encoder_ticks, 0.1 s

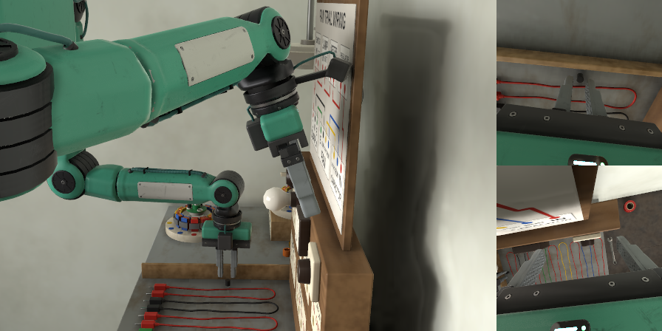R joints 70 54 -73 118 -118 86 -118, 573 -248 409, 35 0 -94, 0 -100 0, 110. L joints -2 3 -9 94 3 -92 95, 443 209 38, 0 0 -100, 100 -7 0, 20. Torso joints 896. Base. Camera 502 -928 653, -1 96 -30, 100 1 1
2839,2664,1214,3394,700,3023,702,110,2024,2086,1941,3120,2079,1006,3135,20,896,0,0,2048

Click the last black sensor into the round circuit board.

2839,2664,1214,3394,700,3023,702,110,2028,2083,1940,3107,2078,1014,3135,20,896,0,0,2048
